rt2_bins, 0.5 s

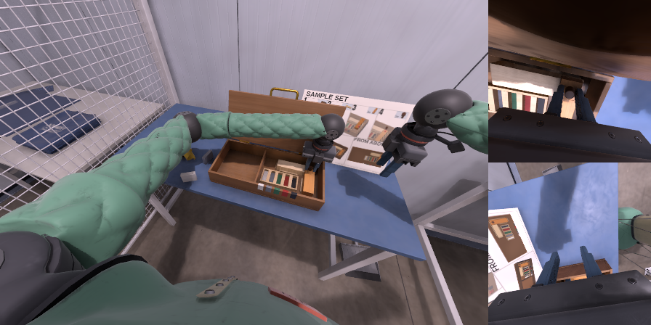R 566 -364 180, 0 0 -100, -99 11 0, 40. L 636 -176 55, 0 0 -100, -11 -99 0, 22. Base. Head 12 48. Camera 140 10 588, 65 14 -74, 20 -98 -1

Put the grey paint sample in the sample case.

0 128 128 128 128 128 128 162 128 128 140 128 128 128 180 128 128 128 128 128
